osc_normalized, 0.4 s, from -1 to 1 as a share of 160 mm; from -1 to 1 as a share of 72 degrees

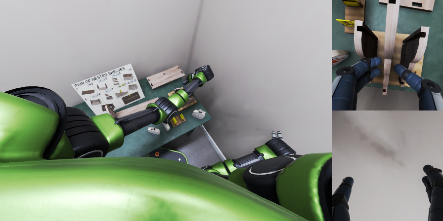R 317 -611 191, 57 -56 -60, 82 41 41, 126, tips 0 -75 146, 12 74 147, -12 74 147. L 615 -33 138, -21 17 -96, 75 66 -5, 24, tips 0 21 145, 12 -20 147, -12 -20 147. Base. Camera 93 11 861, 41 9 -91, 21 -98 0

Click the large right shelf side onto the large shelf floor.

[0.000, 0.000, 0.000, 0.000, 0.000, 0.000, -1.00, 0.000, 0.000, 0.000, 0.000, 0.000, 0.000, 0.000, 0.000, 0.000, -0.001, -0.001, -0.003, 0.000, 0.000, 0.000, 0.75, 0.000, -0.026, 0.000, 0.000, 0.029, 0.000, 0.000, 0.029, 0.000, 0.000, 0.000, 0.000]
